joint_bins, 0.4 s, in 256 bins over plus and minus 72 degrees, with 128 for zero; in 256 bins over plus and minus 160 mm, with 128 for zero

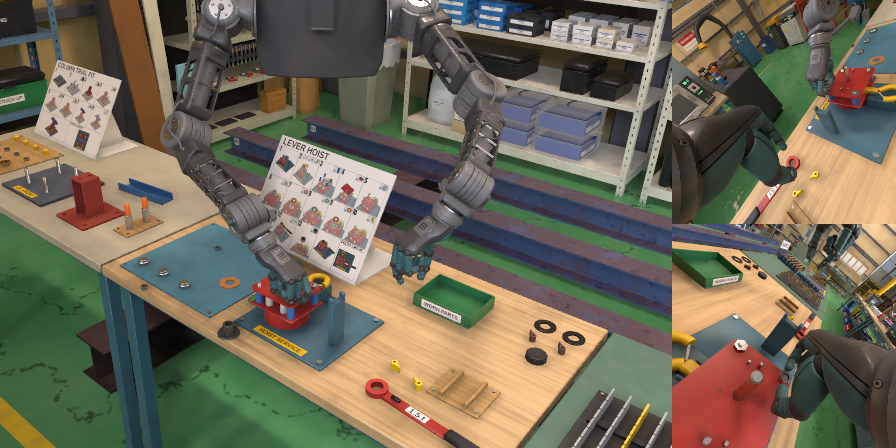R joints 29 20 -44 73 50 -49 -29, 566 -84 88, 1 -1 -100, 60 80 0, 13, tips 17 27 106, 18 67 108, 6 44 70, -10 41 62. L joints 63 25 -68 48 98 -60 -62, 667 165 215, -1 0 -100, -32 95 1, 17, tips 15 -25 125, 15 -70 125, 6 -43 74, -10 -40 66. Torso joints 605. Base. Camera 1833 -68 947, -88 6 -46, 6 100 2

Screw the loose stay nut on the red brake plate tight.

151 117 118 89 168 99 47 34 128 128 128 128 128 128 129 127 129 128 128 129 128 128 128 128 128 128 128 44 128 128 128 128 128 128 128 128 128 128 128 128 128 128 128 128
